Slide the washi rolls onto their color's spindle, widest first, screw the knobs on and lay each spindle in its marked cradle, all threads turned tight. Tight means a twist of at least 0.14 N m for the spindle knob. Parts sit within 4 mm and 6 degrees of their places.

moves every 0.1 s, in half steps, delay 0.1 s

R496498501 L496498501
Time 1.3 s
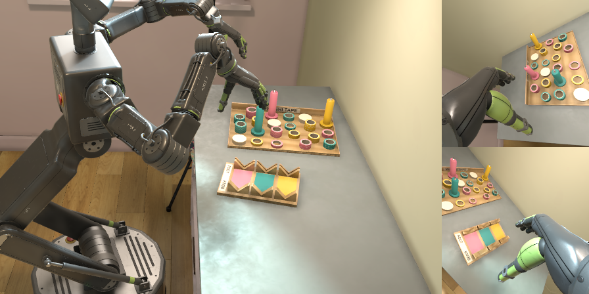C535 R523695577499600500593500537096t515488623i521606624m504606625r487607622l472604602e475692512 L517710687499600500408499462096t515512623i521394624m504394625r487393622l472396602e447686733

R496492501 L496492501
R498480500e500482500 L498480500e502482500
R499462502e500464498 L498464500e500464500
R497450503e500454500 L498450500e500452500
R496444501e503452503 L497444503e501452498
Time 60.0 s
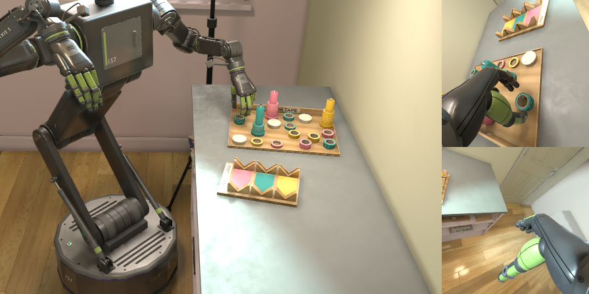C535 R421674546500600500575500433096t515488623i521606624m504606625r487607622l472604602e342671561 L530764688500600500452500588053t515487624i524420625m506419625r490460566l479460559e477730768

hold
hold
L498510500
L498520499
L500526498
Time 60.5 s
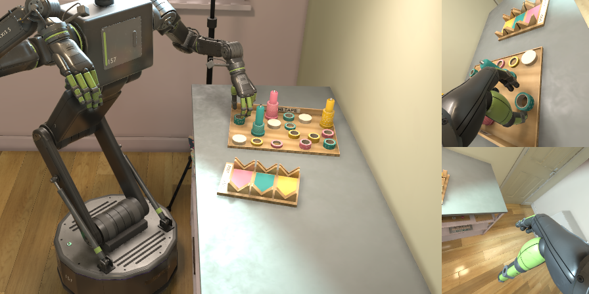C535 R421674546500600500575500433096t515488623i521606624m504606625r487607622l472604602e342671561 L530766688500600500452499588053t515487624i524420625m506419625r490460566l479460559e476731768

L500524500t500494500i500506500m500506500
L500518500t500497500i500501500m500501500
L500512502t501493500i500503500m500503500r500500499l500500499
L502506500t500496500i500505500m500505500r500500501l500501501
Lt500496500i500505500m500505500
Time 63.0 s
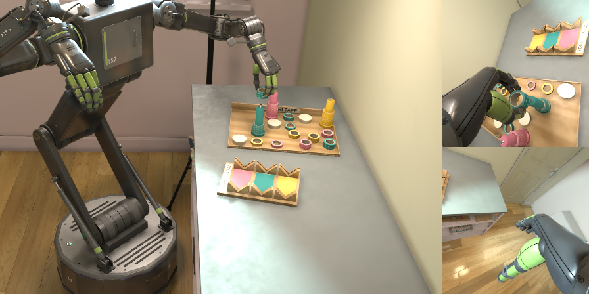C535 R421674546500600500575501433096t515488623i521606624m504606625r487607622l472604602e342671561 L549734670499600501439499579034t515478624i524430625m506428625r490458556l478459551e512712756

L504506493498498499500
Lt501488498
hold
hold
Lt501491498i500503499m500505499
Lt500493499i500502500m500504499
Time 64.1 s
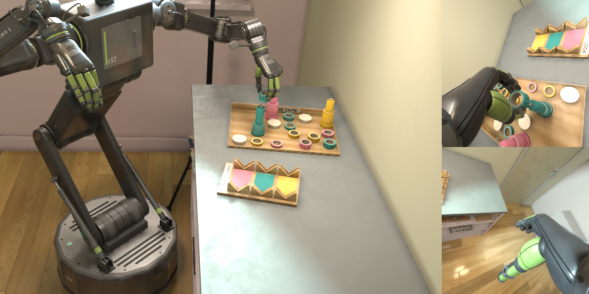C535 R421674546500600501575501433096t515488623i521606624m504606625r487607622l472604602e342671561 L550735669500600500438500578034t515478624i524430626m506428625r490457557l478459552e512713755

L496500501t500493499
L488514503t500492498i500503499
L482526502t500491498
L484532502m500505498r500499499l500499499
L492530502
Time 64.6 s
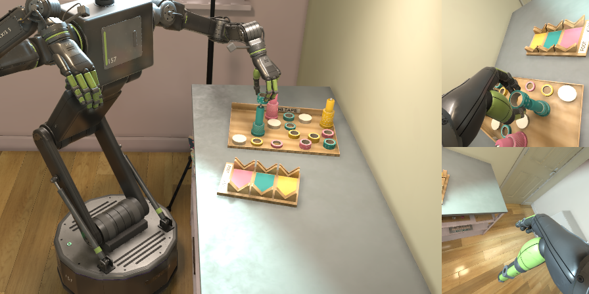C535 R421674546500600501575501433096t515488623i521606624m504606625r487607622l472604602e342671561 L548738669500600500438500578034t515478624i524430625m506428625r490458557l478459552e510714756

L498526500
L500526500
L500538502
L500548502
L500556500
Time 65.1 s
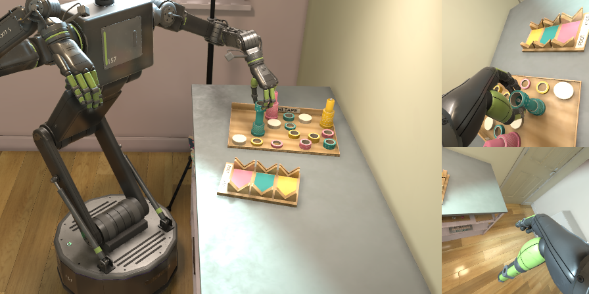C535 R421674546500600501575501433096t515488623i521606624m504606625r487607622l472604602e342671561 L547747669500600500438500578034t515478624i524430625m507428625r490457556l478458551e507717757

L500554500
L500544500
L498532500t500494499i500502500m500504499
L500516500t500498500i500501500m500501500
Lt500501500i500499500m500499500
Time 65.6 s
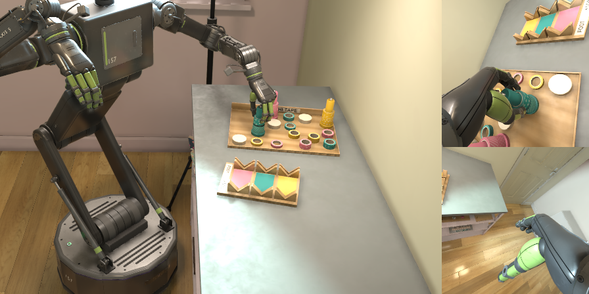C535 R421674546500600501575501433096t515488623i521606624m504606625r487607622l472604602e342671561 L547760669500600500438500578034t515478624i524430625m507428625r490457556l478458551e503722757

Lt500503500i500497500m500497500
Lt500505500i500494500m500495500
Lt500508500i500492500m500492500r500500503l500500503
Lt500506500m500495500r500502506l501502505
Lr500502504l501503506
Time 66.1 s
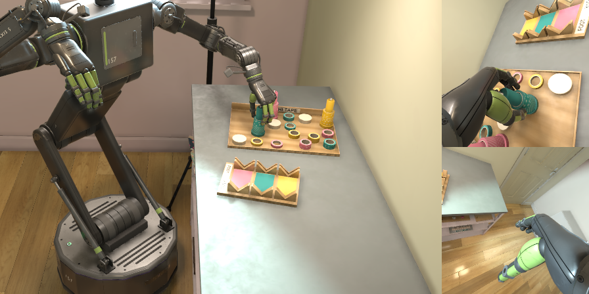C535 R421674546500600501575501433096t515488623i521606624m504606625r487607622l472604602e342671561 L547761669500600500438500578046t515484624i524423625m507422625r490457557l478458551e503722757

Li500498500r500502505l500501503
Lr500501504l500500502
Lr500502503l500501502
Lr500500502l501501503
Lr500500502l500500502
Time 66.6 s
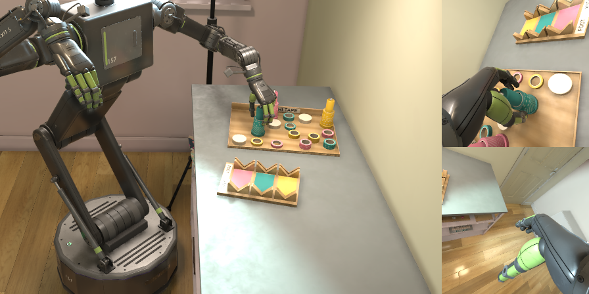C535 R421674546500600501575501433096t515488623i521606624m504606625r487607622l472604602e342671561 L547761669500600500438500578052t515487624i524419625m507420625r490460565l478461558e503722757

Ll500500501
hold
L499494502
L499476502
L499454502
L498426500
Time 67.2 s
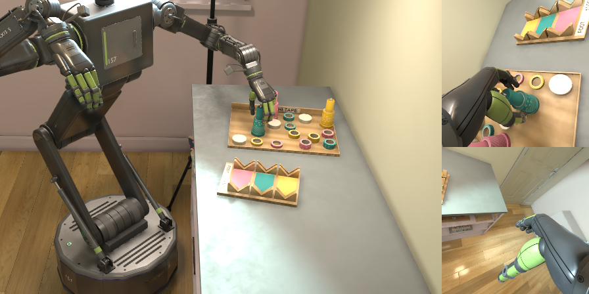C535 R421674546500600501575501433096t515488623i521606624m504606625r487607622l472604602e342671561 L547756669500600500438500578053t515487624i524419625m507420625r490460566l478461560e504720758

L505412497500498500500
L528424487500492500500
L554450477500486500500
L575488468500482500500
L585518461498480500500
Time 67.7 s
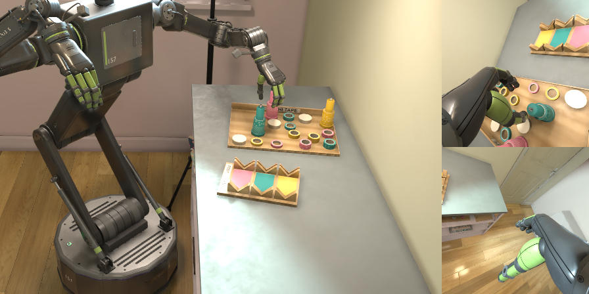C535 R421674546500600500575500433096t515488623i521606624m504606625r487607622l472604602e342671561 L555740665500600500432500573053t515487624i524419625m507420625r490460566l478461560e512716752

L587530461498478500500
L587532461500478500500
L585532461500478498500
L582538464500478498500
L567556470500482498500
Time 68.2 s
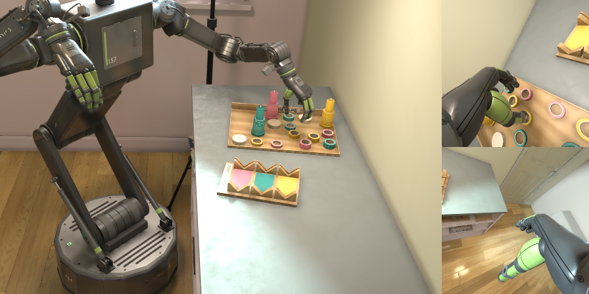C535 R421674546500600500575501433096t515488623i521606624m504606625r487607622l472604602e342671561 L579749654499600500419499558053t515487624i524419625m507420625r490460566l478461560e519722731

L548570478500488498500
L525566492
L508550500
L499528504
hold
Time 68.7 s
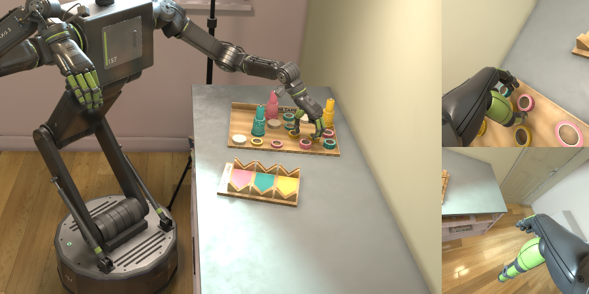C535 R421674546500600501575501433096t515488623i521606624m504606625r487607622l472604602e341671561 L588764650499600500415499553053t515487624i524419625m507420625r490460566l478461560e519726720

L499500502
hold
L500502500
L500514500
L500524502
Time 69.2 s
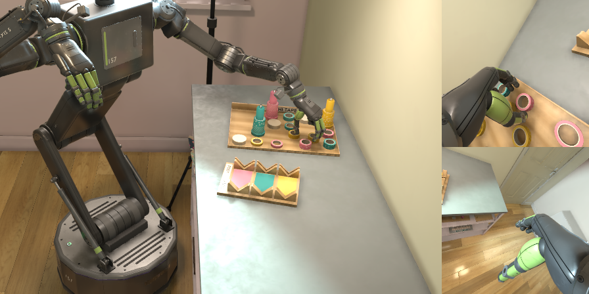C535 R421674546500600501575501433096t515488623i521606624m504606625r487607622l472604602e341671561 L588766650500600500415500552053t515487624i524419625m507420625r490460566l478461560e518727720

L500530502
L500528500t500493500i500507500m500507500
L500522502t500497500i500501500m500501500
L500514502t500493499i499503500m500503499r500500498l501500499
L499506502t500496500i500505500m500505500r499500500l501500500
